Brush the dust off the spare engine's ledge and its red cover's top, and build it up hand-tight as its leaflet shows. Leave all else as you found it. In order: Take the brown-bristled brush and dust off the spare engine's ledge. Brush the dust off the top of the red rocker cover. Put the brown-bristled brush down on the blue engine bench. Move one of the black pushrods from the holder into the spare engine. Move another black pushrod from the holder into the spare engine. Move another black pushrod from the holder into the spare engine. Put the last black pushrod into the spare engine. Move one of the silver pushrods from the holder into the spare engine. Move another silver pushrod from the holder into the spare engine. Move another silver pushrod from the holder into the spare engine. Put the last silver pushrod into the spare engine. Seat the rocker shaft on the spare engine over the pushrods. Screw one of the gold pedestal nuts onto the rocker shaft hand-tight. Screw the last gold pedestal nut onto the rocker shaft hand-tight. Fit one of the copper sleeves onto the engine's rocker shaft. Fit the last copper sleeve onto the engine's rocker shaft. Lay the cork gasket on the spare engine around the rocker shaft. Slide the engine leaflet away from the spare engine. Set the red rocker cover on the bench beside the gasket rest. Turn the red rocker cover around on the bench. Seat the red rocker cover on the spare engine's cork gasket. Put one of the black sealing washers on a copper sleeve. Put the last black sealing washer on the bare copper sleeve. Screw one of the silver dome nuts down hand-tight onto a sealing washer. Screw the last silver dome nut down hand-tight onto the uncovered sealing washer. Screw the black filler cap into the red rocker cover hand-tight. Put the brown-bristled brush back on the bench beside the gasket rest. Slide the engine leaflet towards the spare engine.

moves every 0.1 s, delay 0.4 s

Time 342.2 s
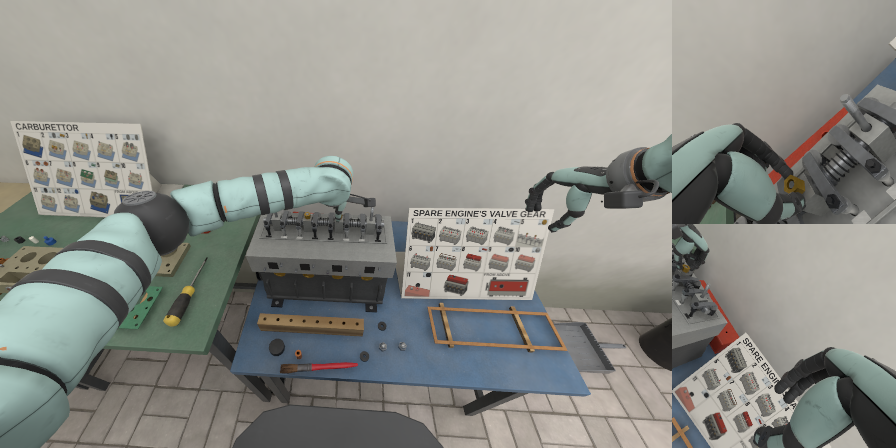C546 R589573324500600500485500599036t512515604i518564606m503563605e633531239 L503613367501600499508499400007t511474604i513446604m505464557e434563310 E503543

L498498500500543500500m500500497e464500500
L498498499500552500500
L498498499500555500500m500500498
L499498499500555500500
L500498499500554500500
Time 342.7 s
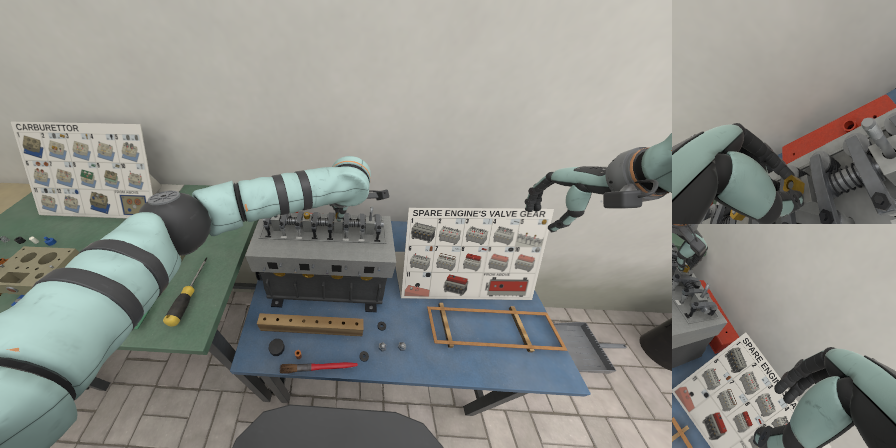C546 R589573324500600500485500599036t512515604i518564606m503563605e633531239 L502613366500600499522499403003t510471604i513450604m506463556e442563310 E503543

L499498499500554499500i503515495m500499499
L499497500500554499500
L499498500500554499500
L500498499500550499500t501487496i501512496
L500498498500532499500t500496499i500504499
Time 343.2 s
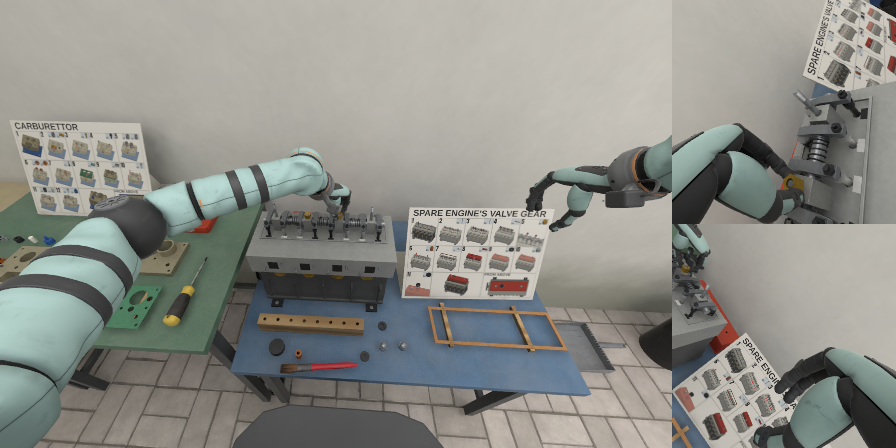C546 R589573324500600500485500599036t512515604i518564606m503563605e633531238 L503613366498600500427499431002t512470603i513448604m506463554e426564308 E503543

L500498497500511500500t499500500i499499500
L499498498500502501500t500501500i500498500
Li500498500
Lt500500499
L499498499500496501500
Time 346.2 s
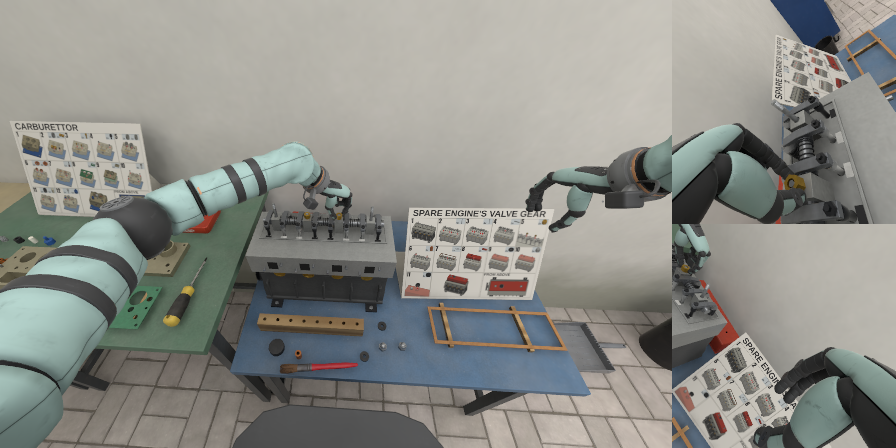C546 R589573324500600500485500599036t512515604i518564606m503563605e633531238 L502613367498600500406498466004t513472604i513449605m506462553e428564308 E503543

Lt500489496i502511496
hold
Lt500492497i501509497
Lt500497499i500503499
Lt501500500i500499500
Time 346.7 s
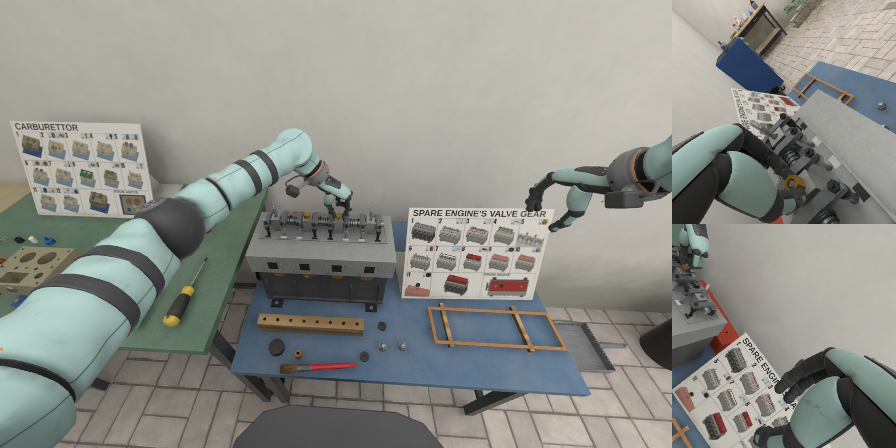C546 R589573324500600500485500599036t512515604i518564606m503563605e633531238 L502613366500600500400500504004t513472604i513449605m506462553e439565309 E503543

Lt501501500
Lt501501500i500498500
L499498498t500502500i500498500
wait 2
L498498499500496500500t500502500m500501504
L498498499500477500500m500501506
L498499499501456501500i500499500m500501506
L498499498501448500500
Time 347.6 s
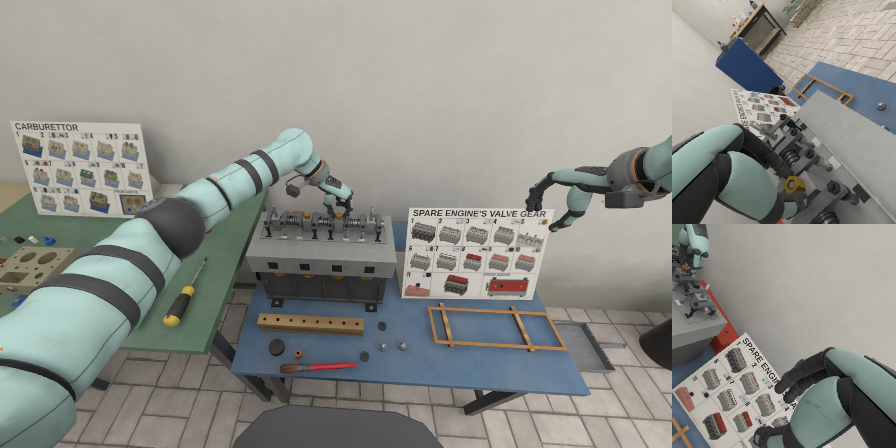C546 R589573324500600500485500599036t512515604i518564606m503563605e633531238 L503613366500600500400500504009t513475604i513446605m506462553e440565309 E503543

L499498497501447498500m499499503
L500498497501447498500m499500502
L501498498500446499500e512487505
L500498500500446500500m500500502
L500498500501446500500t500498500i500501500
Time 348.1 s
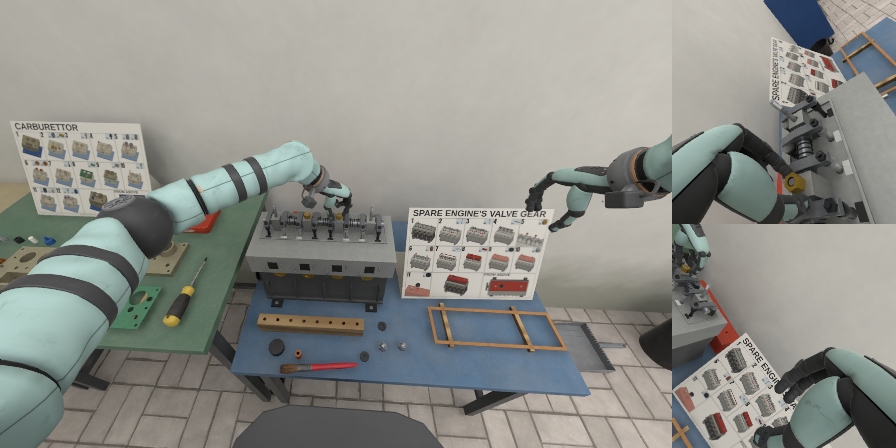C546 R589573324500600500485500599036t512515604i518564606m503563605e633531238 L502613366498600500413498450010t513477604i513444605m506464559e427563308 E503543

L500498499501445501500t500496500i500503500
L499498499500449501500
L499497498501469501500i500504500
L499497498501493501500t500499500i500501500
L498499499499521501500t501493498i501506498m500500498
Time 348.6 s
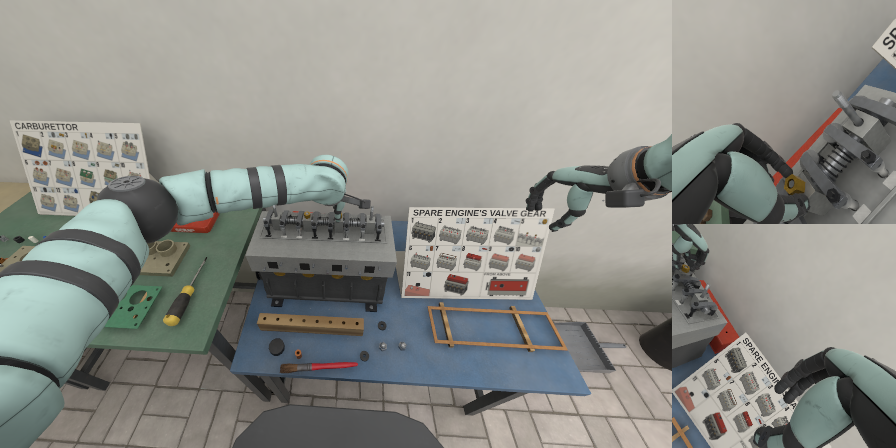C546 R589573324500600500485500599036t512515604i518564606m503563605e633531239 L502613366501600499498499400010t513477604i513444605m505464562e434557311 E503543

L498499499499544500500t501487496i502512496m500500497e464501499
L497499498500553500500t501482494i502516494
L497499498500554500500t500483494i502516494m500500497
L498499499499555500500t500483493i503518493m500500497
L499498499499555499500
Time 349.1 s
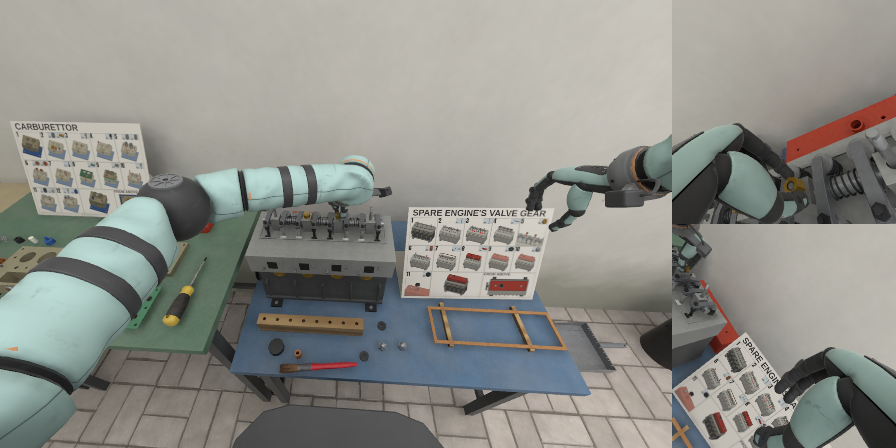C546 R589573324500600500485500599036t512515604i518564606m503563605e632531239 L502612366500600500532500405006t513474604i513447605m505463562e442557311 E503543

L498498499500555499500m500500497
L498498500500554499500
L498498500500554499500
L499498500500551498500t501488496i502514495m500500499
L499498499499532498500t500496499i500505499
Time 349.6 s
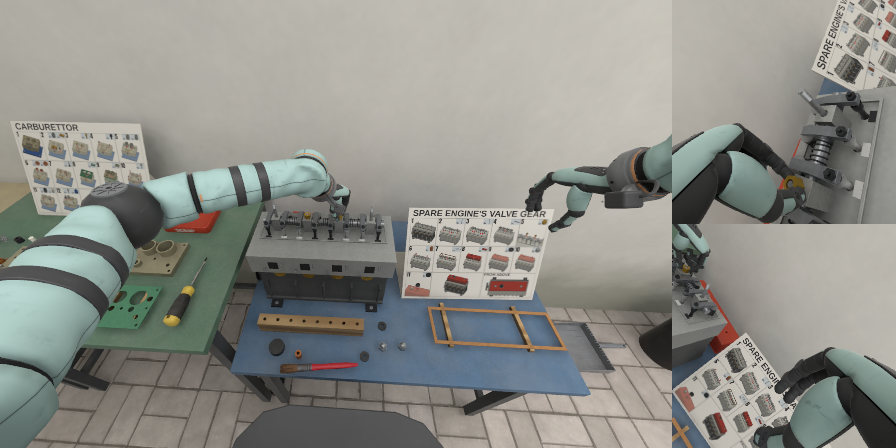C546 R589573324500600500485500599036t512515604i518564606m503563605e633531238 L503613366498600499435498424002t513471603i513448605m505463557e426559309 E503543

Lt499500500i500499500m500500501
L499498499500502500500t500501500i500498500
L499498498t500501500i501498500
Li500499500
L499498499500496500500
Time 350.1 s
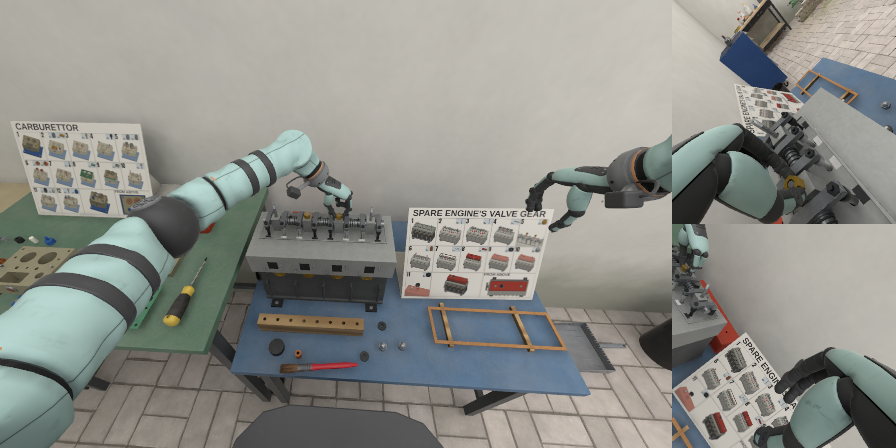C546 R589573324500600500485500599036t512515604i518564606m503563605e633531239 L502613366500600500400500503003t514472604i513448605m505463555e438565310 E503543

L499498499500476500500
L498499499501456501500i500501500
L498499498501449500500t499500499
L499498497500449498500
L500498497500449498500t500501500m500500501
